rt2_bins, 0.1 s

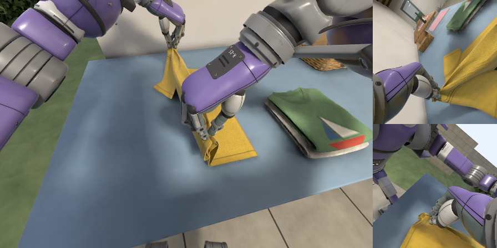R 351 -35 120, 0 -1 -100, -21 98 0, 0, tips 14 35 125, 21 50 125, 2 51 126, -12 48 122. L 714 46 119, 29 7 -95, -22 98 0, 0, tips 16 -38 126, 21 -53 126, 5 -50 127, -12 -47 122. Base. Head 0 52. Camera 206 0 326, 62 0 -79, 0 -100 0

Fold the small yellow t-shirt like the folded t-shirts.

0 130 122 135 128 128 128 255 128 128 128 128 128 128 128 128 128 128 128 128 129 121 135 127 126 128 255 128 128 128 128 128 128 128 128 128 128 128 128 128 128 128 128 128
